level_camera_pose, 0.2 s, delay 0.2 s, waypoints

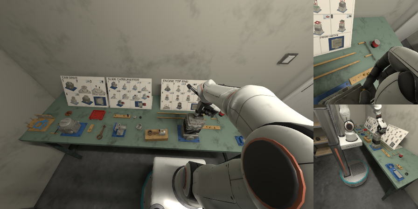R 290 602 416, -18 98 -10, 85 21 49, 0, tips 25 53 154, 26 79 156, 9 63 89, -14 60 80, -31 59 73. Base. Head 3 49. Camera 1634, 0 76 65, 100 0 0
R573651354482598490585521549000t500500500i500500500m500500500r500500500l500500500 B500500500 E500500

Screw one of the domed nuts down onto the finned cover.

R572651354496600499600504503000t500509496i501491496l501500500
